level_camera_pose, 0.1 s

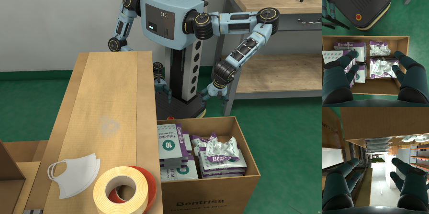R 8 893 1036, 11 26 -96, 99 -7 9, 70, tips 19 -43 131, 19 43 131, -19 43 131, -19 -43 131. L 249 780 902, -6 97 26, 100 4 9, 81, tips 19 48 132, 19 -48 131, -19 -48 131, -19 49 131. Camera 1397, 0 67 74, 100 -1 0
R502723509511526404599493509070t500500500i500500500m500500500r500500500 L562695475494597526600504509081t500500500i500500500m500500500r500500500

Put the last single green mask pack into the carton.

done
